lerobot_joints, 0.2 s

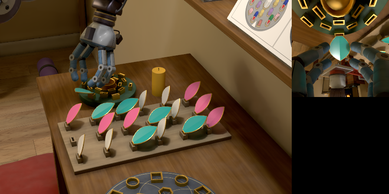R joints 58 49 59 -2 101 87, 628 -509 83, -29 39 -87, -82 -57 1, 37, tips 19 -26 146, 18 26 146, -18 26 147, -18 -26 147. Torso joints 198. Base. Camera -421 -296 678, 80 -29 -52, -34 -94 0
{"j1.pos": 58.0, "j2.pos": 49.4, "j3.pos": 59.2, "j4.pos": -2.0, "j5.pos": 100.5, "j6.pos": 87.4, "grip.pos": 29, "thumb_x.pos": 18.7, "thumb_y.pos": -26.5, "thumb_z.pos": 146.4, "index_x.pos": 18.4, "index_y.pos": 26.4, "index_z.pos": 146.3, "middle_x.pos": -18.4, "middle_y.pos": 26.0, "middle_z.pos": 146.7, "ring_x.pos": -18.4, "ring_y.pos": -26.3, "ring_z.pos": 146.7, "t1.pos": 197.8, "forward.pos": 0.0, "left.pos": 0.0, "turn_left.pos": 0.0}

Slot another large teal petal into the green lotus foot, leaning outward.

{"j1.pos": 58.0, "j2.pos": 47.0, "j3.pos": 61.0, "j4.pos": -2.8, "j5.pos": 98.3, "j6.pos": 89.5, "grip.pos": 30, "thumb_x.pos": 18.7, "thumb_y.pos": -27.0, "thumb_z.pos": 146.6, "index_x.pos": 18.4, "index_y.pos": 26.9, "index_z.pos": 146.2, "middle_x.pos": -18.4, "middle_y.pos": 26.0, "middle_z.pos": 147.0, "ring_x.pos": -18.4, "ring_y.pos": -26.2, "ring_z.pos": 146.6, "t1.pos": 197.8, "forward.pos": 0.0, "left.pos": 0.0, "turn_left.pos": 0.0}
